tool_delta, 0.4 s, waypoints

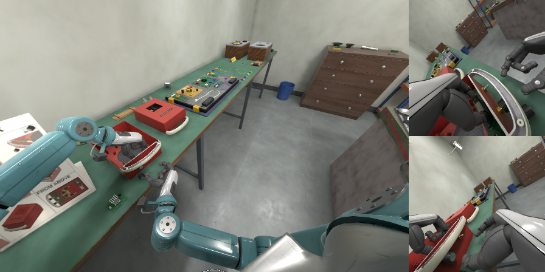R -187 447 296, -77 19 61, 62 2 78, 28, tips 15 18 124, 16 77 125, 6 44 74. L -262 434 355, -1 100 1, -64 0 -77, 9, tips 16 -29 124, 15 -63 124, 6 -45 62. Base. Head -29 43. Camera 484, 0 68 73, 100 0 0

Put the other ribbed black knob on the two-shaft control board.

R489464508495485498484t501515498i501482498m500500498 L502500521500501501491t506455475i509541475m500500500 B500500500
